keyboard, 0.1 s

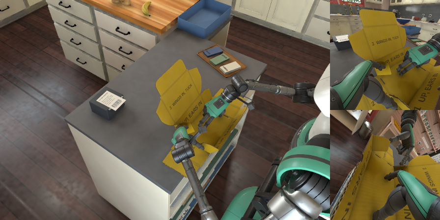R 210 996 784, -13 98 13, -80 -2 -60, 96, tips 15 -12 122, 23 102 126, 6 106 125, -10 40 66, -21 39 59. L 115 948 660, 53 77 35, 55 0 -83, 96, tips 15 12 123, 24 -104 125, 7 -106 125, -10 -40 66, -22 -39 60. Base. Camera 1871, 0 76 65, 100 0 0

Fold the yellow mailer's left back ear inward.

R> x10 L> a1 f8 w10 k1 e3 j1 index 0 -1 -1
